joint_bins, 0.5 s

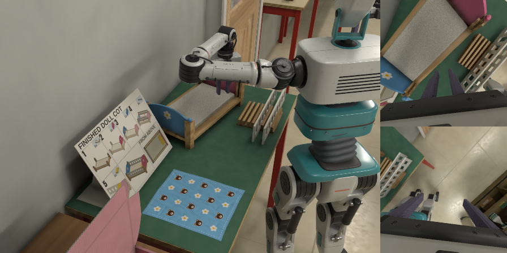R joints 150 58 -120 115 -54 99 -128, 344 -275 366, 0 0 -100, 0 -100 0, 128. L joints 121 83 -115 126 -84 93 50, 338 363 197, 0 1 -100, 13 -99 -1, 30. Torso joints 394. Base. Camera -1154 786 1103, 80 -15 -58, -18 -98 0

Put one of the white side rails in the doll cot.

128 128 128 128 128 128 128 255 109 46 134 133 139 88 145 61 128 128 128 128
